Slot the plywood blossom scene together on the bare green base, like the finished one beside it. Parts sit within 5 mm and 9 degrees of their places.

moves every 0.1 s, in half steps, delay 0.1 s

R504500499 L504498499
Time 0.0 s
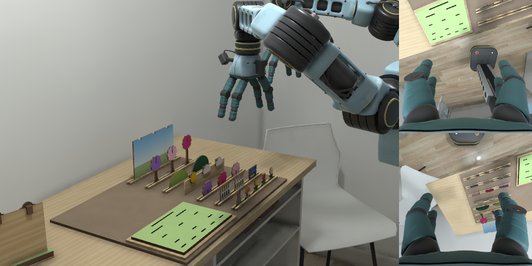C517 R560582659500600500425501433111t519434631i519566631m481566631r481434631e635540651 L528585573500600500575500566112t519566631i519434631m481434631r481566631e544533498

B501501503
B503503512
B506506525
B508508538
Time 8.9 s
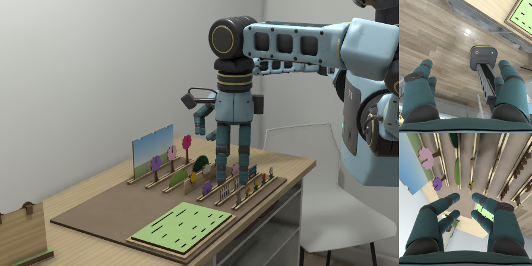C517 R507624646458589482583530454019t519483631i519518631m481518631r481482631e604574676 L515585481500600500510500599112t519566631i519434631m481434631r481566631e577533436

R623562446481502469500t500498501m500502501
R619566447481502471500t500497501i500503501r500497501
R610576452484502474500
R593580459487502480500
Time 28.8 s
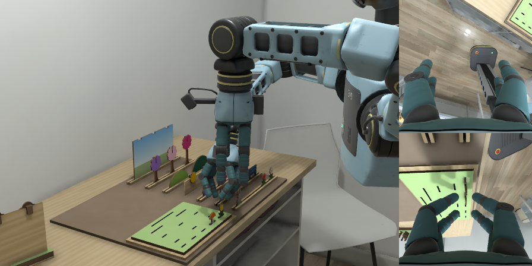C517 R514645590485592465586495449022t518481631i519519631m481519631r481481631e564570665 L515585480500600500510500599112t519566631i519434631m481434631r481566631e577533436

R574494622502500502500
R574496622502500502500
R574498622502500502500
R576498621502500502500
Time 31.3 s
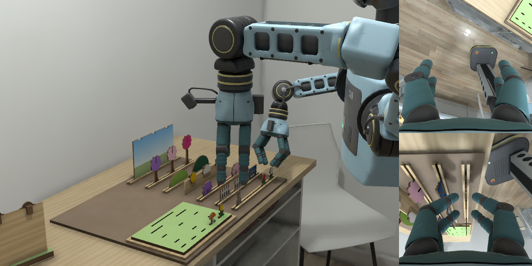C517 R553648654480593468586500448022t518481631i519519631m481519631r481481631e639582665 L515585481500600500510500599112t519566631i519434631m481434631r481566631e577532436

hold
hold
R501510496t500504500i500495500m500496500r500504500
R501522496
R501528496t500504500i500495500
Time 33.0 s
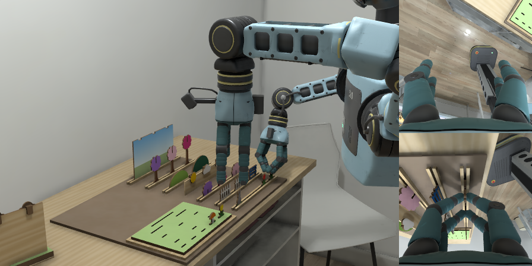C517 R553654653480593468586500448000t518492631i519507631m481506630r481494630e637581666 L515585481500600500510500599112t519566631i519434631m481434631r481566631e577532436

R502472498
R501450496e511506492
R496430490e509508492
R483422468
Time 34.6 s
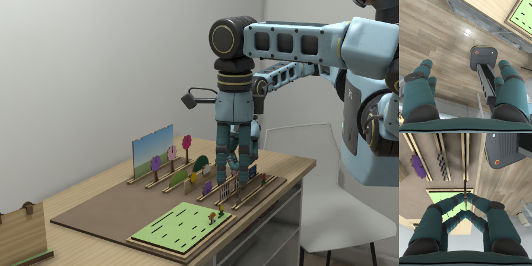C517 R523635604481593469586500448000t518493630i519507631m481505630r481495630e587571674 L515585481500600500510500599112t519566631i519434631m481434631r481566631e577532436

R431506371e348472433
R431510371
R429514374
R429524376
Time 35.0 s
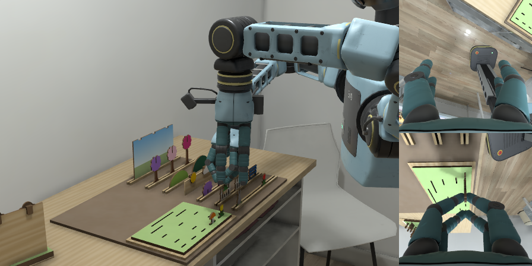C517 R513636586481593468586500448000t518493630i519507631m481505630r481495630e568568667 L515585480500600500510500599112t519566631i519434631m481434631r481566631e577533436

R432534381
R446548401
R460556427
R477554457
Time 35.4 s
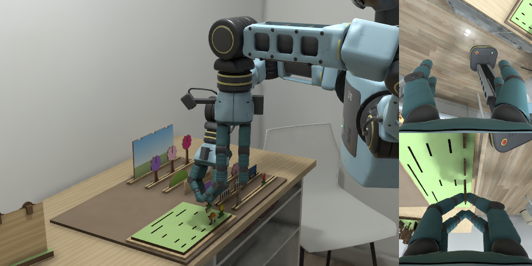C517 R502642569481593468586500448000t518493630i519507631m481505630r481495630e550569652 L515585480500600500510500599112t519566631i519434631m481434631r481566631e577533436

R489546482e482520477
R497530494498500502500t500525484i500462469e492512489
Re497504496
hold
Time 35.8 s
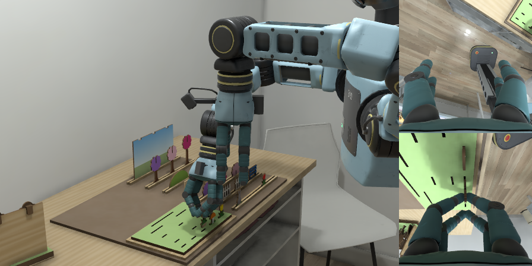C517 R500648565481593468586500448000t518493630i519507631m481505630r481495630e545572646 L515585480500600500511500599112t519566631i519434631m481434631r481566631e577533436

hold
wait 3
R503498504
hold
hold
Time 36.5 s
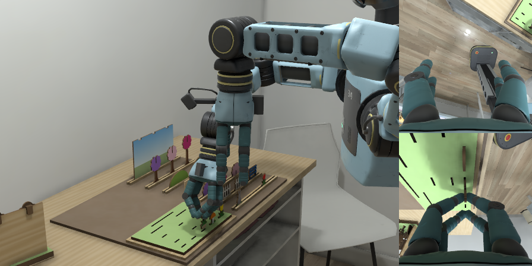C517 R500649565480593468586500448000t518493630i519507631m481505630r481495630e545572646 L515585480500600500510500599112t519566631i519434631m481434631r481566631e577533436

R503500504
hold
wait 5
R500502500498500498500
R500506498497500496500
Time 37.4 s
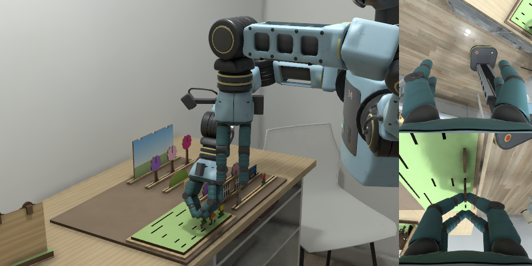C517 R500649565480593468586500448000t518493630i519507631m481505630r481495630e546572646 L515585480500600500510500599112t519566631i519434631m481434631r481566631e577533436

R500508498
R500508500
R502508500
R502506502
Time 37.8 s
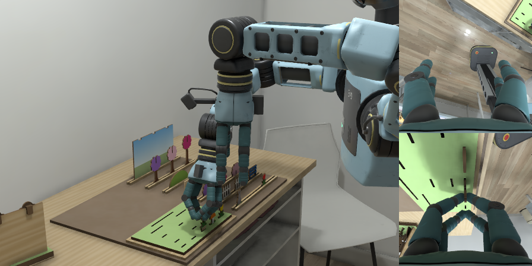C517 R499650565482592467586498448000t518493630i519507631m481505630r481495630e545573646 L515585480500600500510500599112t519566631i519434631m481434631r481566631e577533436

hold
hold
hold
Rt500524485i500461468
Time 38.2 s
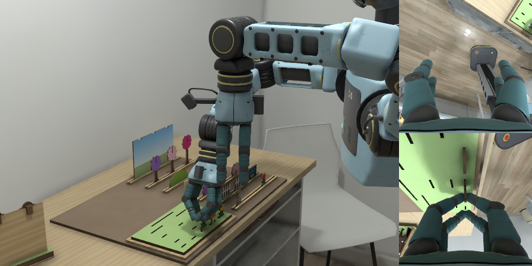C517 R500651565482593467586498448000t518493630i519507631m481505630r481495630e545574646 L515585480500600500510500599112t519566631i519434631m481434631r481566631e577533436

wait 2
R502502502
R502506502
R502508502
R502510502
R500512500
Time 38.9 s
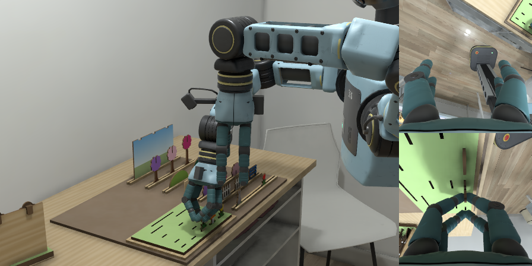C517 R500651565482593467586498448000t518493630i519506631m481505630r481495630e545574646 L515585480500600500510500599112t519566631i519434631m481434631r481566631e577533436

R500512500
R502510502
R502508502
hold
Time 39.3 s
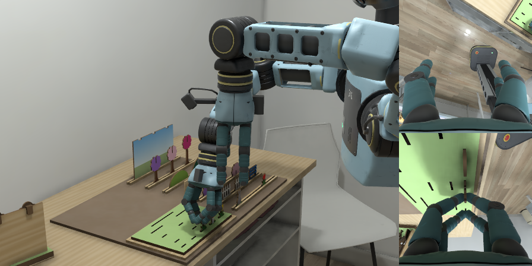C517 R499653565482593467586498448000t518493630i519506631m481505630r481495630e545575645 L515585480500600500510500599112t519566631i519434631m481434631r481566631e577532436

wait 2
R502502502t500513494i500478487m500481489r500519489
R502500502t500501500i500501500m500499500r500499500
Rt500498500i500502500m500502500r500498500
Rt500496500i500504500m500504500r500496500
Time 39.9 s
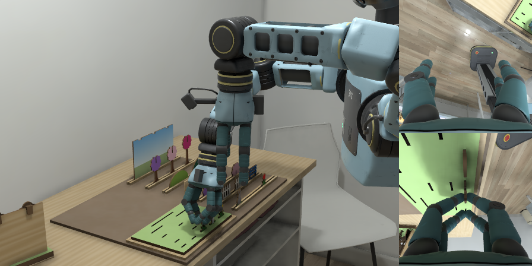C517 R499653565482593467586498448000t518492631i519509631m481506630r481493630e545575645 L515585480500600500510500599112t519566631i519434631m481434631r481566631e577532436

R502498500t500489500i500510499m500510500r500491500
R502494500t500489500i500511499m500510500r500490500
R502486500t500493501i500507500m500509501r500492501
R504474501t500498500
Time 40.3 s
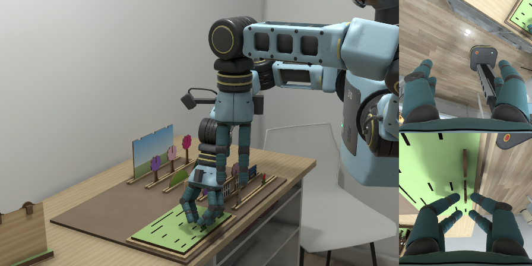C517 R499653565482593467586498448021t518481631i519519631m481516631r481484630e545575645 L515585480500600500510500599112t519566631i519434631m481434631r481566631e577533436

R508462511r500497500
R516452526r500498500
R533454555
R550462587e565474577
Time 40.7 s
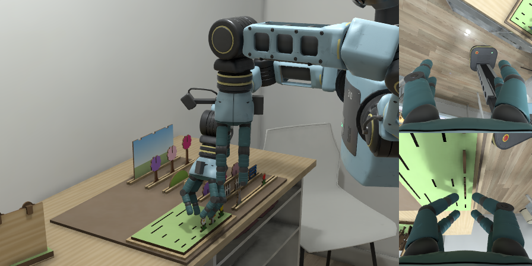C517 R501647567482592467586498448022t518481631i519519631m481518631r481481631e546573647 L515585480500600500510500599112t519566631i519434631m481434631r481566631e577533436

R564474611
R574486624500500500500
R577494627502500502500
R577498627
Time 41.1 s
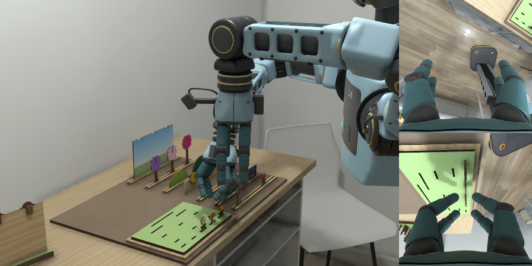C517 R510643583481592466586499448022t518481631i519519631m481519631r481481631e559570661 L515585480500600500510500599112t519566631i519434631m481434631r481566631e577532436

R574504622
R569510613
R554520586
R537526557
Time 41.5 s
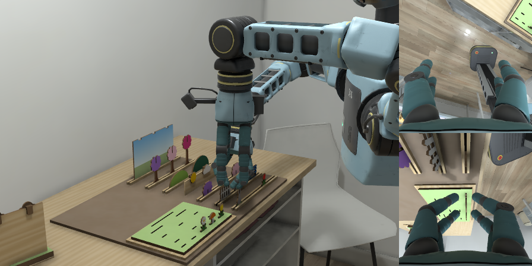C517 R522643602480592467585500448022t518481631i519519631m481519631r481481631e581572673 L515585481500600500510500599112t519566631i519434631m481434631r481566631e577532436

R521522529
R510514513
R503504506502500500500
R502502502
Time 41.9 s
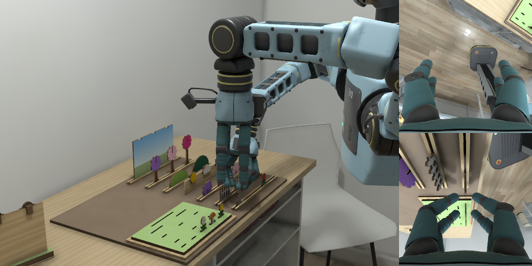C517 R525647607481592467586500448022t518481631i519519631m481519631r481481631e589574675 L515585481500600500510500599112t519566631i519434631m481434631r481566631e577532436

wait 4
R502498500
hold
hold
R502498498
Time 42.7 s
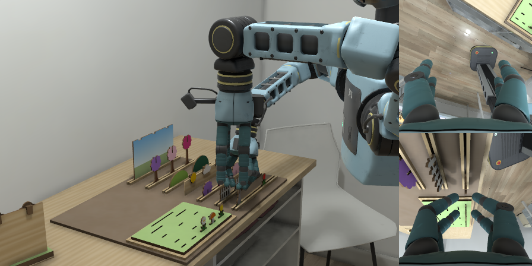C517 R525647607481593468586500448022t518481631i519519631m481519631r481481631e589574675 L515585480500600500510500599112t519566631i519434631m481434631r481566631e577532436

hold
hold
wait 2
R502514500t500504500i500495500m500495500r500504500
R502528498
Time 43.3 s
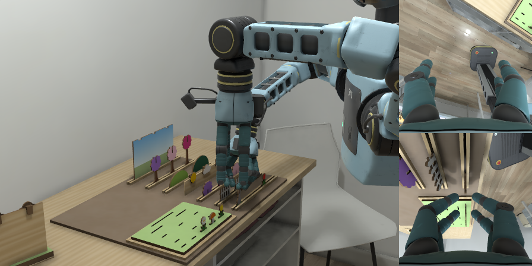C517 R525647607481593468586500448021t518481631i519519631m481518631r481481631e589574675 L515585480500600500510500599112t519566631i519434631m481434631r481566631e577532436

R502538498t500504500i500495500m500494500r500504500
R502538500t500504500i500495500m500494500r500504500
R502530500t500504500i500495500m500494500r500504500
R504522501t500504500i500495500m500494500r500504500
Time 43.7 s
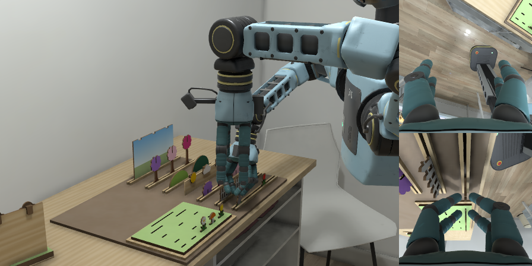C517 R525652606481593468586500448010t518487631i519513631m481511631r481486631e587574674 L515585480500600500510500599112t519566631i519434631m481434631r481566631e577532436

R504512499t500504500i500495500m500494500r500504500
Rt501504500i500495500m500495500r500504500
R502502500t501504500i500495500r500504500
Rt500499500i500500499r500504500
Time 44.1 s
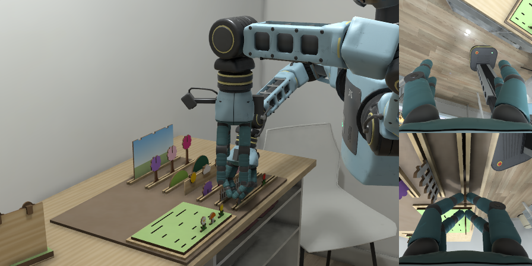C517 R525654606481593468586500448001t519491631i519508632m481505631r481490631e586575674 L515585480500600500510500599112t519566631i519434631m481434631r481566631e577532436

Ri500500499r500505500
Rt500505498i500491496m500492496r500506497
Rt500516492i500476487m500476486r500521488
R502496500t500525486i500465476m500465474r500533476
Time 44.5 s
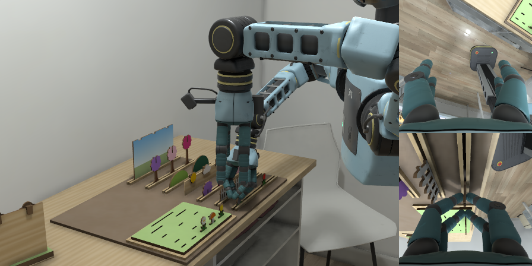C517 R525655607481593468586500448000t518491631i519507631m481505631r481493631e586575674 L515585480500600500510500599112t519566631i519434631m481434631r481566631e577532436

R502488500t500527483i500462471m500462469r500536472
R502476500i500463471m500463469
R502454498
R497434492
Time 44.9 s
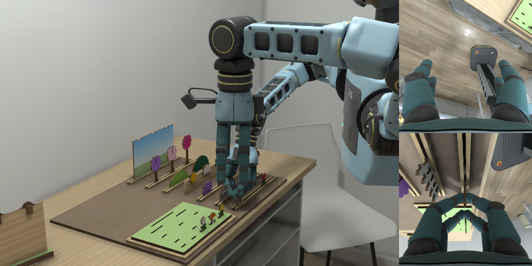C517 R525653607481593468586500448000t518493630i519506630m481503631r481494630e587575674 L515585480500600500510500599112t519566631i519434631m481434631r481566631e577532436

R485418472
R471416448e451468484
R457426420
R444444402
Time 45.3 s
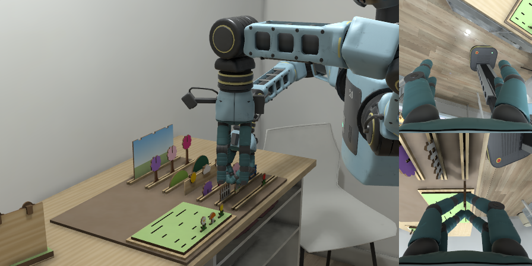C517 R522641602480593468586500448000t518493630i519506630m481503631r481494630e586573674 L515585481500600500510500599112t519566631i519434631m481434631r481566631e577532436

R438462388
R434476381
R434486377
R434494377
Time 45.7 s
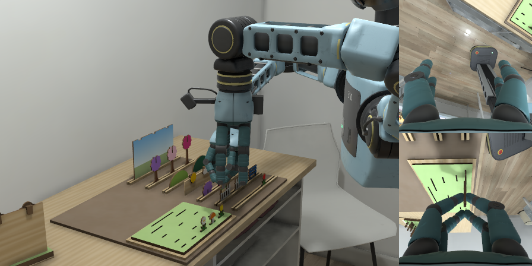C517 R510634583481593469586500448000t518493630i519506630m481503631r481494630e562566663 L515585480500600500510500599112t519566631i519434631m481434631r481566631e577533436

R434502377e396496397
R434512379e408502393
R440530388e420514393
R448548403496500503500e438524407
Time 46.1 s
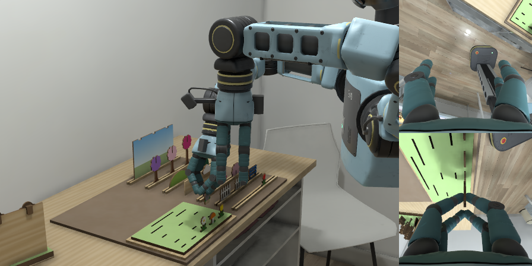C517 R501635566481593469586500448000t518493630i519506630m481503631r481494630e549565651 L515585480500600500511500599112t519566631i519434631m481434631r481566631e577533436

R463564433e456534426
R480570461e475540455
R492564485e486536474
R497550496
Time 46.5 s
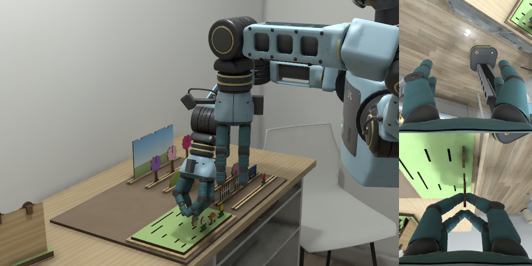C517 R494644555481593468586499449000t518493630i519506630m481503631r481494630e541569638 L515585480500600500510500599112t519566631i519434631m481434631r481566631e577533436

R500530502
R502514502500500502500
R503506504
hold
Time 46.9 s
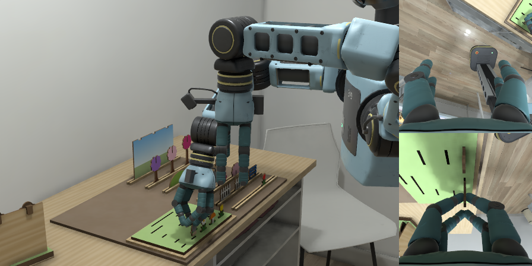C517 R494649555480592467586500449000t518493630i519506630m481503631r481494630e540573636 L515585480500600500510500599112t519566631i519434631m481434631r481566631e577532436

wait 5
R503500504
hold
hold
hold
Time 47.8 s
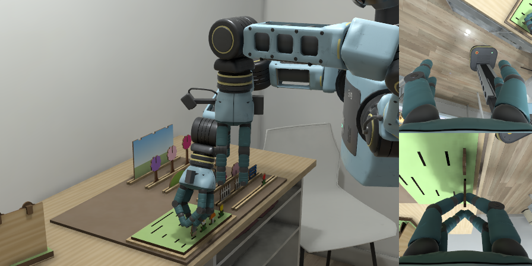C517 R494650555480593468586500449000t518493630i519506630m481503631r481494630e540573636 L515585480500600500510500599112t519566631i519434631m481434631r481566631e577532436

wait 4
R502502500
R502506498500502500500
R502508498
R502508500
R502506500
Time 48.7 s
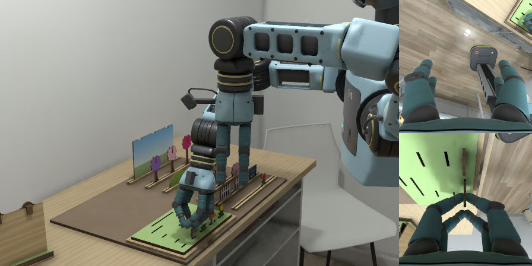C517 R494651555480593468585500448000t518493630i519506630m481503631r481494630e540573636 L515585480500600500510500599112t519566631i519434631m481434631r481566631e577532436

R502506502
Rt500525484i500463470
hold
hold
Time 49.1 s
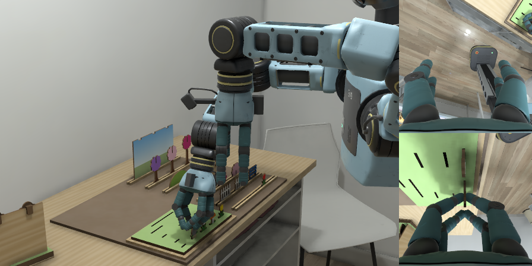C517 R494652555480593468585500448000t518493630i519506630m481503631r481494630e540574636 L515585480500600500510500599112t519566631i519434631m481434631r481566631e577532436

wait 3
R500504502
R500508500
R502510500
R502512502
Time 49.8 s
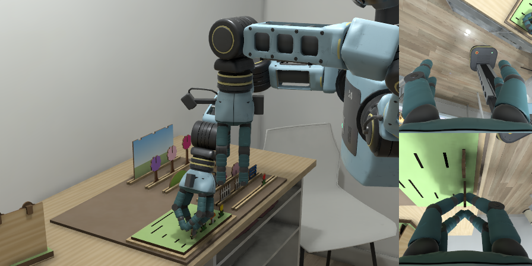C517 R494652555480593468585500448000t518493630i519506630m481503631r481494630e540574635 L515585480500600500510500599112t519566631i519434631m481434631r481566631e577532436

R502510502
R502510502
hold
hold
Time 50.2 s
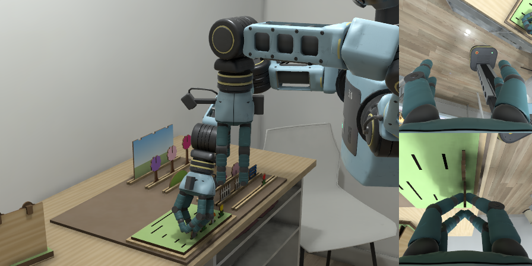C517 R494654555480593468585500448000t518493630i519506630m481503631r481494630e539575635 L515585480500600500510500599112t519566631i519434631m481434631r481566631e577532436

hold
R502502502t500513493i500479487m500479487r500520488
R502500502t501500500i500501500m500499500r500499500
Rt500498500i500502500m500502500r500498500
Rt500496500i500504500m500504500r500497500
R502498502t500490500i500510500m500514499r500491500
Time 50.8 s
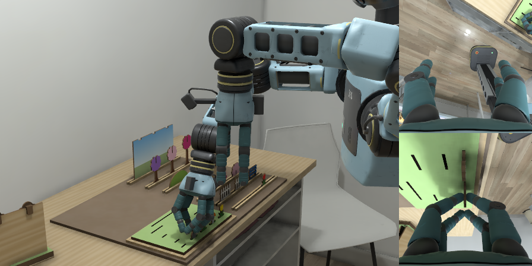C517 R494654555480593468585500448001t519491630i519508631m481505632r481491631e539575635 L515585480500600500510500599112t519566631i519434631m481434631r481566631e577532436

R502496502t500489501i500512500r500491500
R502486502t500494501i500508500m500510500
R502476502m500505500
R505462503r500498500
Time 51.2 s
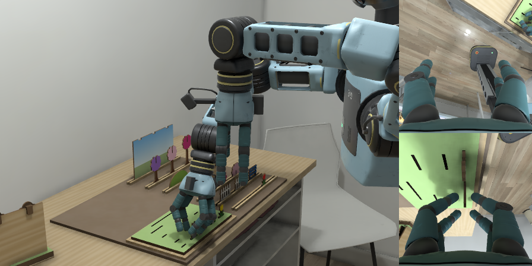C517 R494653555480593468585500448022t519480631i519519631m481517631r481482631e540574635 L515585480500600500510500599112t519566631i519434631m481434631r481566631e577532436

R508456511
R522458535
R539468565
R555478592
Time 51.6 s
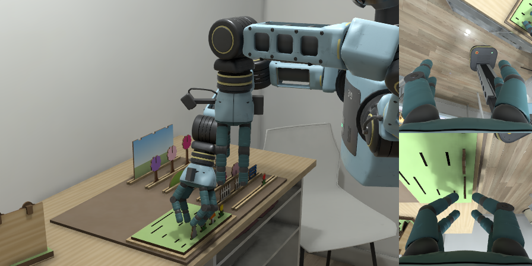C517 R495648556480593468585501448022t519481631i519519631m481519631r481481631e541572638 L515585480500600500510500599112t519566631i519434631m481434631r481566631e577533436

R567486613e571484602
R573492624e586486606
R575494628
R575496628
